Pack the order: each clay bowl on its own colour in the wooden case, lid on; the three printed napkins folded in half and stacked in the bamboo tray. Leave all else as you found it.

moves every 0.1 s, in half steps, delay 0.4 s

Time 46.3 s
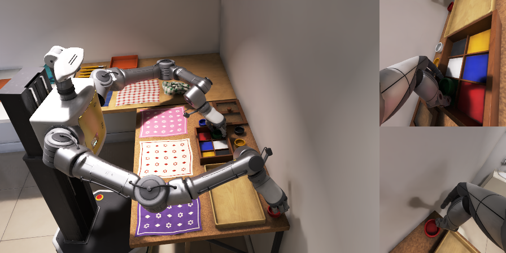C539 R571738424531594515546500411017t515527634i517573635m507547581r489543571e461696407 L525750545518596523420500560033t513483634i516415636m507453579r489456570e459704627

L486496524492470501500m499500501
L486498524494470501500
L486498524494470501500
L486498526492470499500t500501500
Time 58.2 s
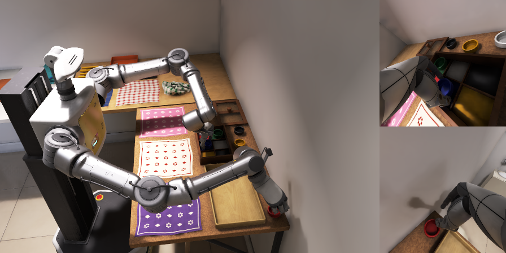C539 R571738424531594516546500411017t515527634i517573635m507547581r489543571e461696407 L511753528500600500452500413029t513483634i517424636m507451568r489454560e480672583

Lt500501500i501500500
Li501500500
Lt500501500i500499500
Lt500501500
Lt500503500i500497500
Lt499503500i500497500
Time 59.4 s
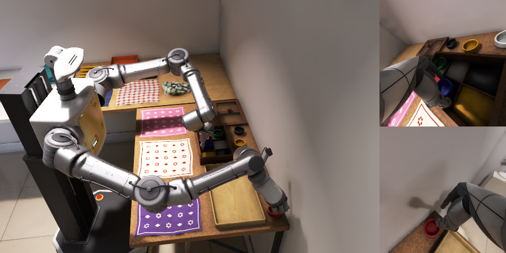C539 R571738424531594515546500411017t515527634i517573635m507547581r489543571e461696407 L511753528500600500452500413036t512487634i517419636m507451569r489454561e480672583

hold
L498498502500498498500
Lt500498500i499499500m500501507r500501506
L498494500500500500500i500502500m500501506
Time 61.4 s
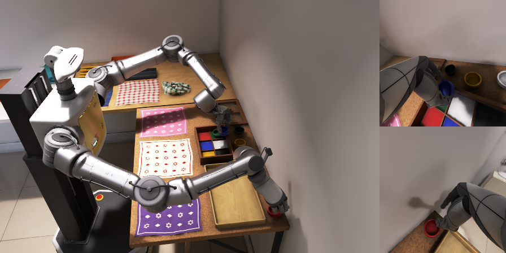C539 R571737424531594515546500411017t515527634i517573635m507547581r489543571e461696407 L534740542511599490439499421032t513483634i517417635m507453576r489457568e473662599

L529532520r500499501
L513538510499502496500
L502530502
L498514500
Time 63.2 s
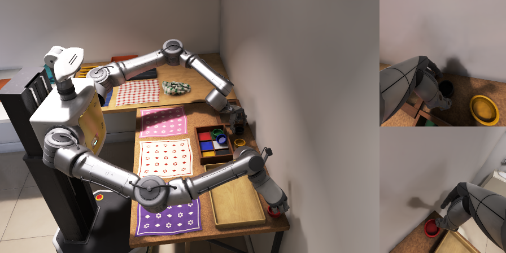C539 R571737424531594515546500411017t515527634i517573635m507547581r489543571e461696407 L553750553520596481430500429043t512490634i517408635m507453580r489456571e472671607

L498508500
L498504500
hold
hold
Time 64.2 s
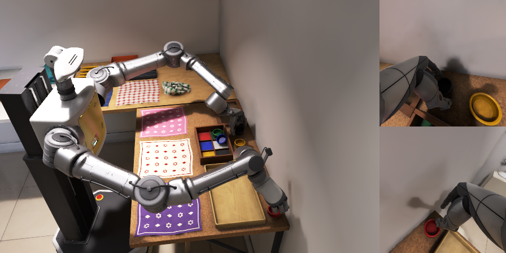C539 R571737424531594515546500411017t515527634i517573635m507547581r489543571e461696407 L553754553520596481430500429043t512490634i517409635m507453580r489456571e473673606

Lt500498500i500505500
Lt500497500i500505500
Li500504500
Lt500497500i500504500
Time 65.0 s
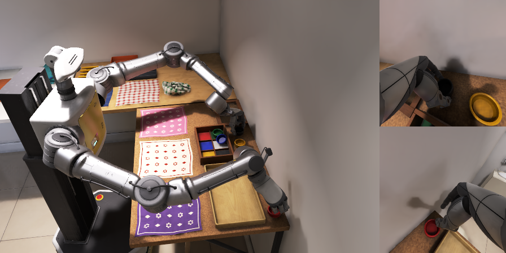C539 R571737424531594515546500411017t515527634i517573635m507547581r489543571e461696407 L553754553520596481430500429031t513484634i516422635m507453580r489456571e473673606

Lt500491499i501510498r500500497
Lt500489499i501511498m500500497r500500497
Lt500489499m500500497r500500497
Lt500489499m500500497r500500497
Lt500489499m500500497r500499497
Lt500489499m500500497r500499497
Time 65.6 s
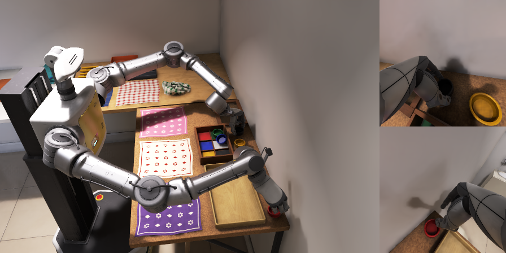C539 R571738424531594515546500411017t515527634i517573635m507547581r489543571e461696407 L553754553520596481430500429029t513483634i516423635m507453576r489456568e473673606

L498492500t500489499m500500497r500499497
L498484502t500489499m500500497r500499497
L496468501t500489498m500499498
L496454499t500489498m500499498r500499499
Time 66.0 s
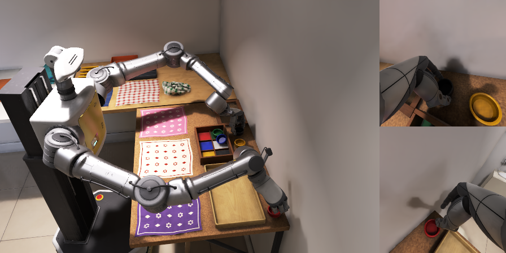C539 R571737424531594515546500411017t515527634i517573635m507547581r489543571e461696407 L553754553520596481430500429029t513483634i516423635m507453573r489456564e473673606

L497442495t500489499m500499499
L495438493t500489499
L485448480500498500500t500489499
L473466462500496500500t500489499
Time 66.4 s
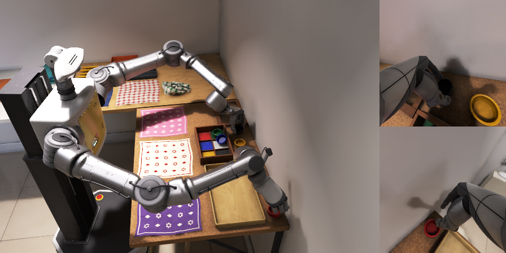C539 R571738424531594515546500411017t515527634i517573635m507547581r489543571e461696407 L553751553520596481430500428029t513483634i516423635m507453569r489454561e472672607

L465482446500496500500t500489499
L464492442500494500500t500489499
L464498442500494500500t500489499
L464498444500494500500t500489499
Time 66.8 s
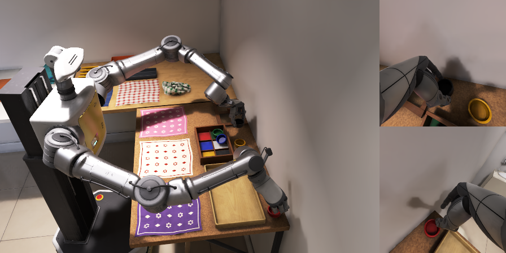C539 R571737424531594515546500411017t515527634i517573635m507547581r489543571e461696407 L551739551520596481431500428029t513483634i516423635m507452568r489454560e471666607

L462498444t500489498
L462498444500496502500t500489498
L464498444500494502500t500489499
L464498444500494500500t500489499
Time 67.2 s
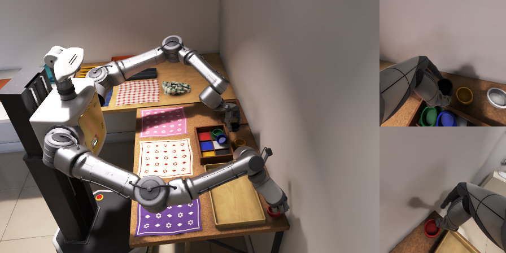C539 R571738424531594515546500411017t515527634i517573635m507547581r489543571e461696407 L545737539521596482434500425029t513483634i516423635m507452568r489454560e473664600

L464498444500494500500t500489499
L463500446500494500500t500489499
L470510455t500489499
L478518469500498500500t500489499
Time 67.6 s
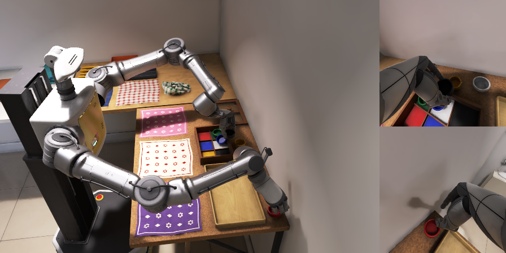C539 R571737424531594515546500411017t515527634i517573635m507547581r489543571e461696407 L537737526521596482436500423029t513483634i516423635m507452568r489454560e476663591

L488520484t500489499
L494516497t500489498
L497510504t500489498
Lt500489499
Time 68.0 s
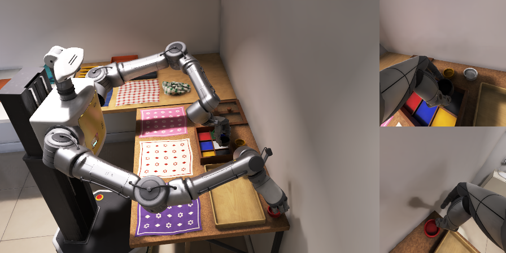C539 R571738424531594515546500411017t515527634i517573635m507547581r489543571e461696407 L530738515522596483439500420029t513483634i516423635m507452568r489454560e478664581

Lt500489499
Lt500489499
Lt500489499
L498500502t500489499
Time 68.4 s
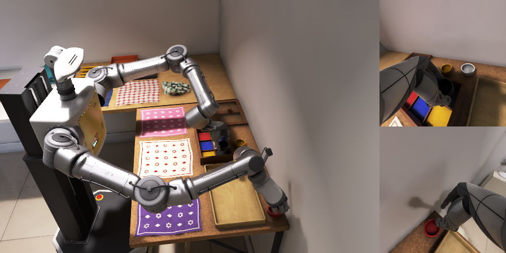C539 R571738424531594516546500411017t515527634i517573635m507547581r489543571e461696407 L529742513522596483440500420029t513483634i516423635m507452568r489454560e479666579

L498502502t500489499
L498506502t500489499
L500508502t500489498
L498510502t500489498
L498510502t500489499
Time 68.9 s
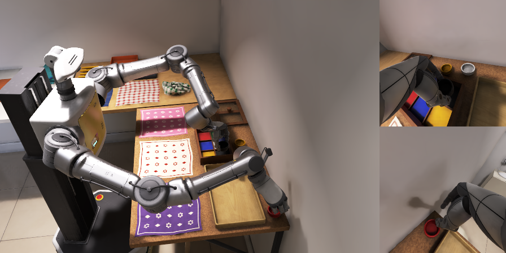C539 R571738424531594516546500411017t515527634i517573635m507547581r489543571e461696407 L529742513522596483440500420029t513483634i516423635m507452568r489454560e479666579

L498510500t500489499
L498510500t500489499
L498508502t500489499
L497508504t500489499
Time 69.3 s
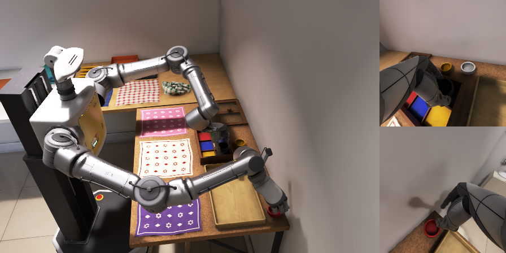C539 R571738424531594515546500411017t515527634i517573635m507547581r489543571e461696407 L529744513522596483440500420029t513483634i516423635m507452568r489454560e479667579

L497510504t500489499
L498510502t500489499
L498510502500498500500t500489498
L498508502t500489498
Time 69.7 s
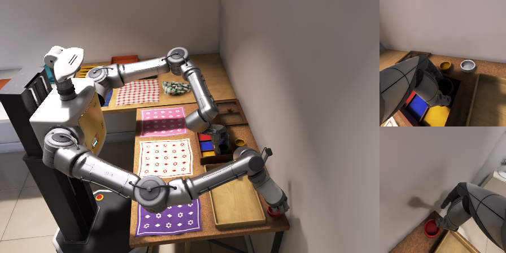C539 R571738424531594516546500411017t515527634i517573635m507547581r489543571e461696407 L529747513522596483440500420029t513483634i516423635m507452568r489454560e480669578

L500506502t500489498
L500504502t500489499
L498502502t500489499
L498502502t499489499
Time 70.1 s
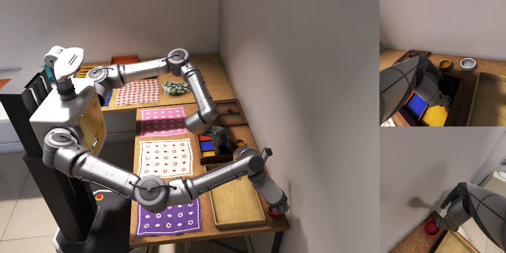C539 R571738424531594515546500411017t515527634i517573635m507547581r489543571e461696407 L529750513522596484440500420029t513483634i516423635m507452568r489454560e480670578

L498502502t500489499
L498502502t499489499
L498502502t499489499
L498502502t499489499
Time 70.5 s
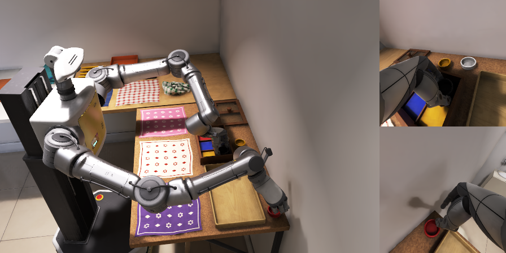C539 R571738424531594516546500411017t515527634i517573635m507547581r489543571e461696407 L529751513522596484440500420029t513483634i516423635m507452568r489454560e480671577

L498504502t499489499
Lt499489498
L498504502t499489498
L498498502t499489499
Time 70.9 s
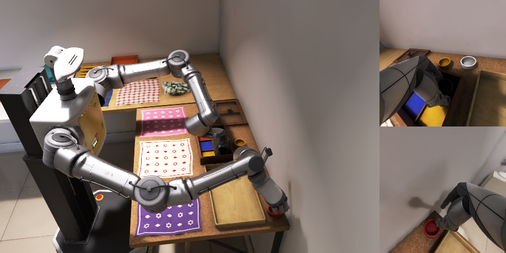C539 R571738424531594516546500411017t515527634i517573635m507547581r489543571e461696407 L529752513522596484440500420029t513483634i516423635m507452568r489454560e480672577

Lt499489499
Lt499489499
Lt499489499
Lt499489499
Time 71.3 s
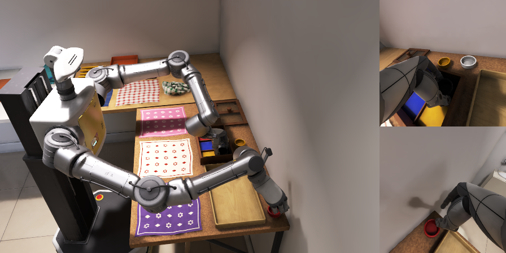C539 R571737424531594516546500411017t515527634i517573635m507547581r489543571e461696407 L529752513523596484440500420029t513483634i516423635m507452568r489454560e480672577

Lt499489499
Lt500493499i501507499
L498498500t500499500i500501500
Lt500501500i500499500
L496500497
Lt500501500i500499500
Lt500501500
Lt499504500i500496500
Lt499508500i500490500m500501505r500502504
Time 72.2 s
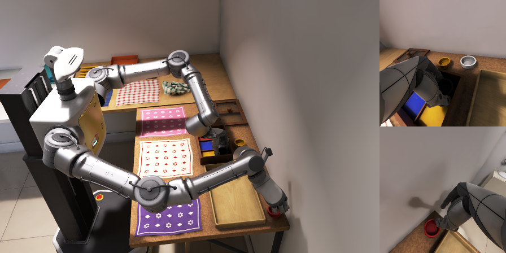C539 R571738424531594515546500411017t515527634i517573635m507547581r489543571e461696407 L529752513522596484440500420031t513484634i516422636m507452568r489454560e480672577

Lm500501506r500501506
Lt498509499i500495500m500500506r500501506
Lm500500506r500501506
Lt499509499i501496500m500500506r500501505
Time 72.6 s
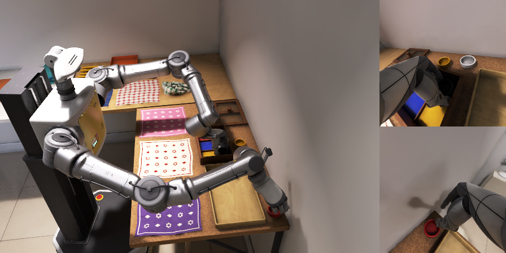C539 R571738424531594516546500411017t515527634i517573635m507547581r489543571e461696407 L529752513522596484440500420032t513485634i516420636m507452568r489454560e480672577

hold
Li500494499
Lt499509499i500493499
Lt499509500i500492500
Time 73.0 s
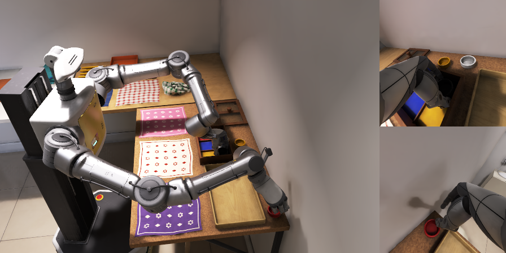C539 R571738424531594516546500411017t515527634i517573635m507547581r489543571e461696407 L529752513523596484441500420037t512487634i516415636m507452576r489456568e480672577

L498496502i500491500
Lt499510500
L498492502i500490500
L498490502i500490500
L498486502t499507500i500493500
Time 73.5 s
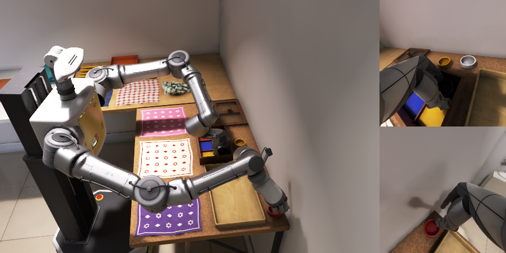C539 R571737424531594515546500411017t515527634i517573635m507547581r489543571e461696407 L528752513523596483441500420038t512488634i516415635m507453580r489456571e480672577

L498484502t500497500i500501500
L498484502i500504500
L496484501i500504500
L496484501t500496500i500502500
